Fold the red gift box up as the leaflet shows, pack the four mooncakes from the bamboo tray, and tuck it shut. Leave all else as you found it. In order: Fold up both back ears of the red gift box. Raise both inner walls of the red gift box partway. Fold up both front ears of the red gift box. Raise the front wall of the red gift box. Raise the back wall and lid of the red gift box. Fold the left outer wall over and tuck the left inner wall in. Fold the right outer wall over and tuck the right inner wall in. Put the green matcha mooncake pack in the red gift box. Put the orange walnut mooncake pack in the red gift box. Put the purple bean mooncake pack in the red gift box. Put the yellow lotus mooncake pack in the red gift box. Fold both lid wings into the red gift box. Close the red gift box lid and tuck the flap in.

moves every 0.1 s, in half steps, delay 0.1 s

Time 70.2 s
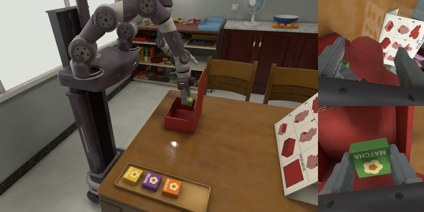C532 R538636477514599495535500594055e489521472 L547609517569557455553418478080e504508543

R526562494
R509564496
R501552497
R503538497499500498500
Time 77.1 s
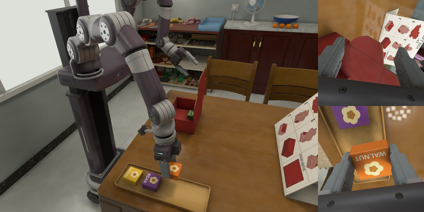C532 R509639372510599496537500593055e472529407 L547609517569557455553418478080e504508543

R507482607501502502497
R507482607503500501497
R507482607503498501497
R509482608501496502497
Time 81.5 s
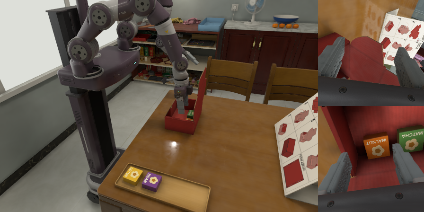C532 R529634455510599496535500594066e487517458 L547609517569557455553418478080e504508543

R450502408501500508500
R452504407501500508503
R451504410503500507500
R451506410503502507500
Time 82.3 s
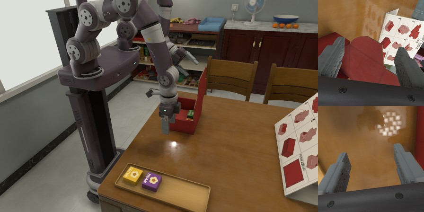C532 R508635415501600500535499594069e478516428 L547609517569557455553418478080e504508543

R456516408
R456516408
R456518408
R456518408
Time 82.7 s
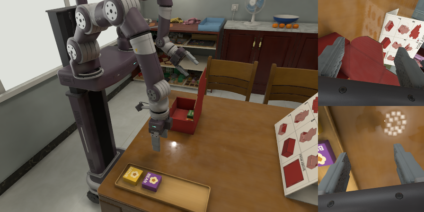C532 R500638398501600500537499593069e473520419 L547609517569557455553418478080e504508543

R457516409
R460516417
R468512435
R478506457500498500500
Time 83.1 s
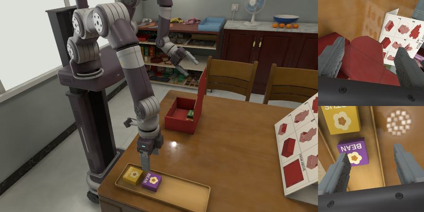C532 R491642378501600500537499593069e467526407 L547609517569557455553418478080e504508543

R489502478
R496500495498500501500
hold
hold
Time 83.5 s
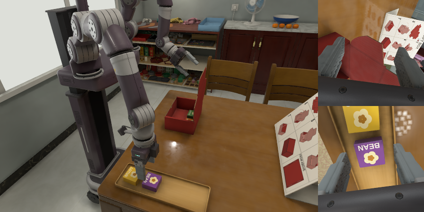C532 R488643372500600501536499593069e465528403 L547609516569557455553418478080e504508543

hold
hold
R511516491
R522534485
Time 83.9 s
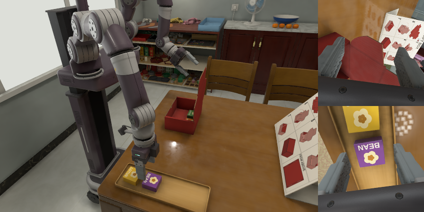C532 R489644372500600500536500593069e465528404 L547609517569557455553418478080e504508543

R521542487
R512540493500500500500
R503536497
R498532501
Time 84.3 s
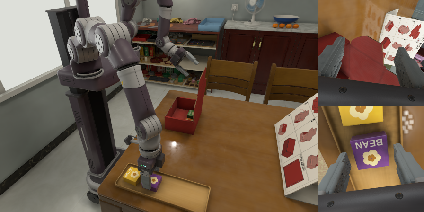C532 R493653369500600501536500593069e468537401 L547609516569557455553418478080e504508543

R499518503
R499504503
hold
R498498501500500500497
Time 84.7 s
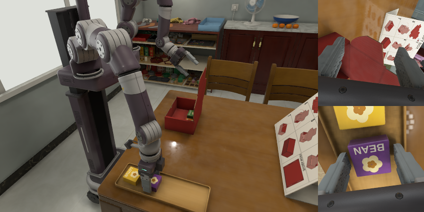C532 R493656370500600500536500593069e469541400 L547609517569557455553418478080e504508543

hold
hold
R499498503500500500497
hold
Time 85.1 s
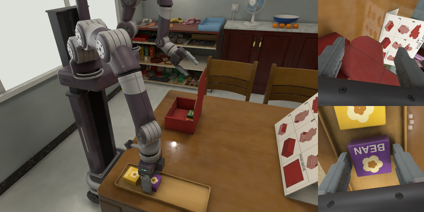C532 R493656369500600501536500593063e469541400 L547609517569557455553418478080e504508543

R499498503498500501497
hold
R500498500500500500497
hold
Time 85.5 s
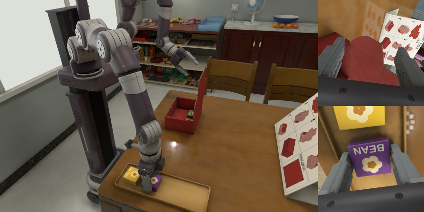C532 R493656370499600500536500593057e469541400 L547609517569557455553418478080e504508543

R498498501500500500497
hold
R499498503499500498497
hold
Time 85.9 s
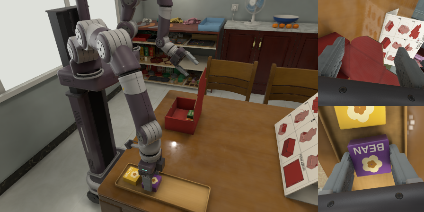C532 R493656369500600500536500593055e469541400 L547609517569557455553418478080e504508543

R499498503500500500497
R498492501500500500497
R498466501500500500497
R500436504500500500497
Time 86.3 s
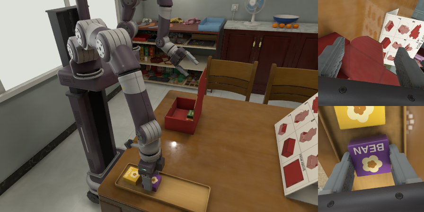C532 R493655369500600500536500593055e469541400 L547609516569557455553418478080e504508543

R505422524500500500497
R514424546500502500497
R523446573500502500497
R531468593501502502497
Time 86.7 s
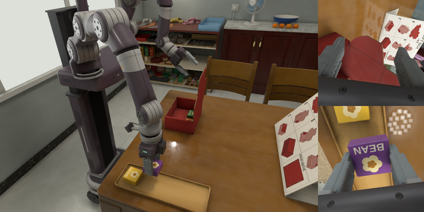C532 R495640376500600500537500593055e468528406 L547609517569557455553418478080e504508543

R535478602501502502497
R535480602500500500497
R534480605502498499497
R532480606502498499497
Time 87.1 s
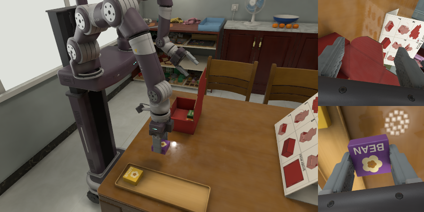C532 R502636397500600499537501593055e473520418 L547609517569557455553418478080e504508543

R531482604502498499497
R532484606503496501497
R534486607503496501497
R534490605502496499497
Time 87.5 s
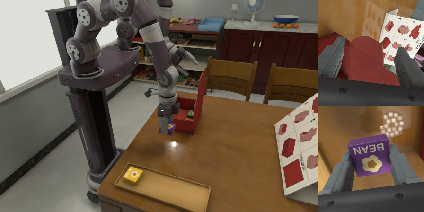C532 R510633420499600500535501594055e478515432 L547609517569557455553418478080e504508543

R532494606502496499497
R532498606502498499497
R532500606502498499497
R532500606
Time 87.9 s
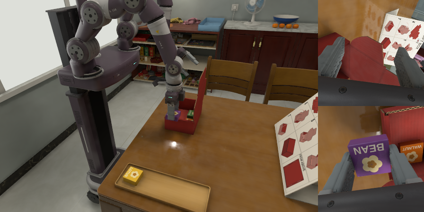C532 R517632442500600500533501594055e482514447 L547609517569557455553418478080e504508543

R534498605502500499497
R534498605502500499497
R531500604502502499497
R530500600502502499497
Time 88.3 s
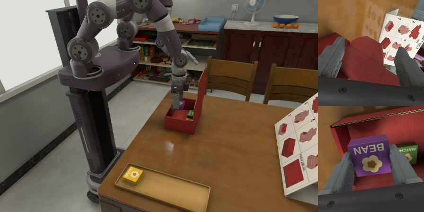C532 R524632464499600500533501594055e486516461 L547609517569557455553418478080e504508543

R522500575502502499500
R515500548502502499497
R507498523501502497497
R500498506502500499497
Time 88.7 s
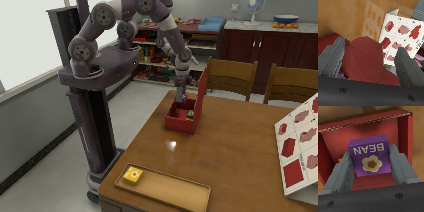C532 R529632479500600500535500594055e488519471 L547609517569557455553418478080e504508543

R498498501500500500497
R497498499500500500497
R497498499502500499497
R497498499502500499497
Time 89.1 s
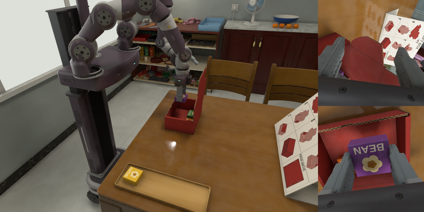C532 R529632479500600500535500594055e488519471 L547609517569557455553418478080e504508543

R497498499500500500497
R497498499500500500497
R498502501500500500497
R502522506500500500497
R504544511499500498497
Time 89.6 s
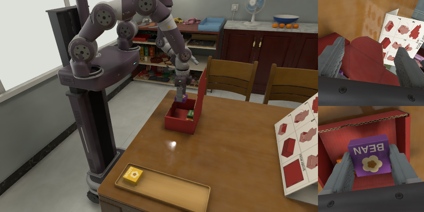C532 R529633479500600500535500594055e488519471 L547609517569557455553418478080e504508543

R504558509499500498497
R501562504500500500497
R498562501500500500497
R497556499501500497497
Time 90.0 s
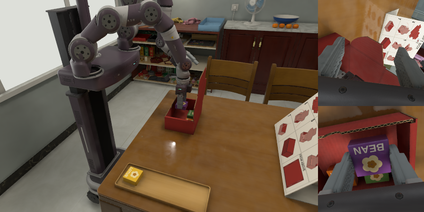C532 R530646481499600500535500594055e492529473 L547609517569557455553418478080e504508543

R501540497501500497497
R507526495500500500497
R509520494500500500497
R509518494500500500511
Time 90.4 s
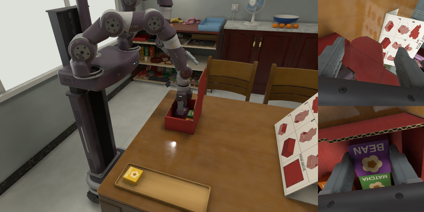C532 R531655480499600500535500594055e495537473 L547609517569557455553418478080e504508543

R505510496
hold
hold
R497492499
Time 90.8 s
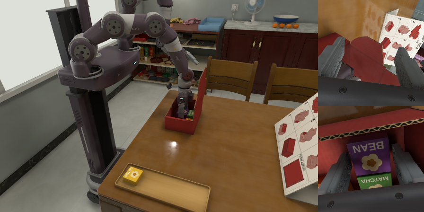C532 R532657480499600500535500594066e496540473 L547609517569557455553418478080e504508543

R496466501
R493434503
R488412503
R484404498500500500500
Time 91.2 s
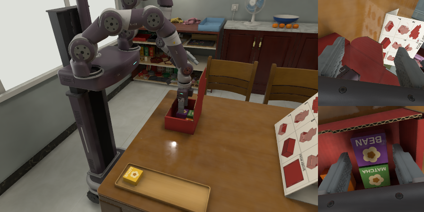C532 R532648480500600500535500594066e494534473 L547609517569557455553418478080e504508543

R476418473500498500500
R466442443
R460468417501496502500
R457490403
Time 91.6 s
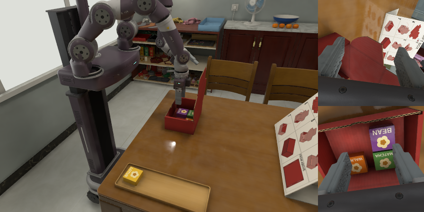C532 R527632472501600500534500594066e487519469 L547609517569557455553418478080e504508543

R454502398
R453504398498500501503
R453502398
R452502396
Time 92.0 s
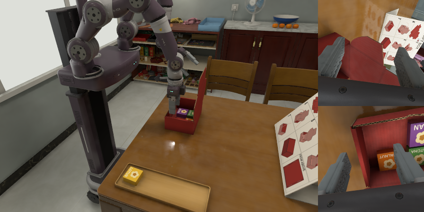C532 R516633448500600501533499595069e483514452 L547609517569557455553418478080e504508543

R454502396498502501500
R451504399498504501500
R447506401498504501500
R444508404498504501500
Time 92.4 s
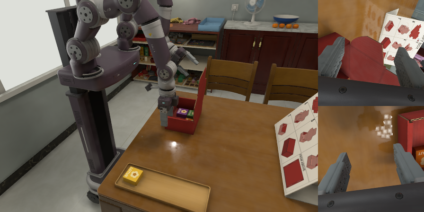C532 R508633429500600501534499594069e479513441 L547609517569557455553418478080e504508543

R439512408498506501500
R434516410498506501500
R431518414498506501500
R431518414498506501500
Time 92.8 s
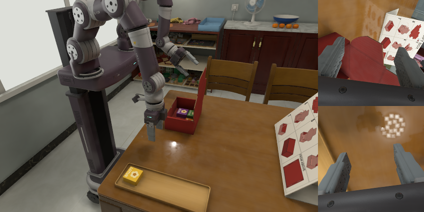C532 R495636410500600501538499593069e473515427 L547609517569557455553418478080e504508543

R431518414498506501500
R431518415498506501500
R432518417498506501500
R434516421
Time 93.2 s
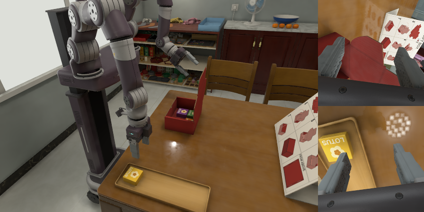C532 R481640391500600501542499591069e464518413 L547609517569557455553418478080e504508543

R448512439498502501500
R466508460498502501500
R483504479
hold
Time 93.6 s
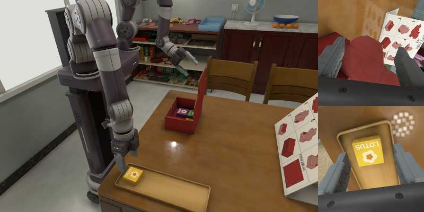C532 R471643379500600500543500590069e457522405 L547609516569557455553418478080e504508543

hold
hold
hold
R510516494
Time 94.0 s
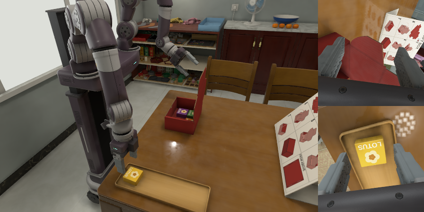C532 R471643379500600500543500590069e456522404 L547609517569557455553418478080e504508543

R522534485
R519542488
R510540494
R504536499
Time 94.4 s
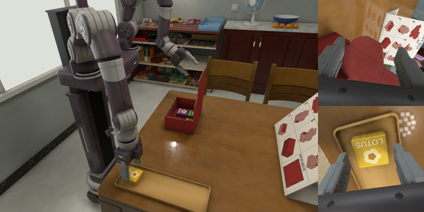C532 R475652376500600500543500590069e460531401 L547609516569557455553418478080e504508543

R500532500
R498518501
hold
hold
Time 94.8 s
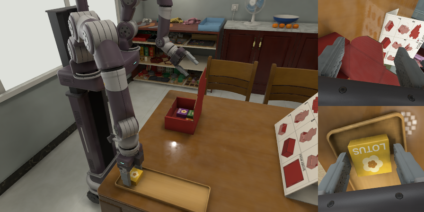C532 R475656376500600500543500590069e460535400 L547609517569557455553418478080e504508543

R499498503500500500497
R499498503500500500497
R498498501500500500497
hold
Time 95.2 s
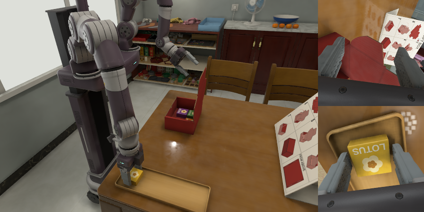C532 R475656376500600500543500590063e460535400 L547609517569557455553418478080e504508543

R498498501500500500497
hold
R501498502500500500497
hold
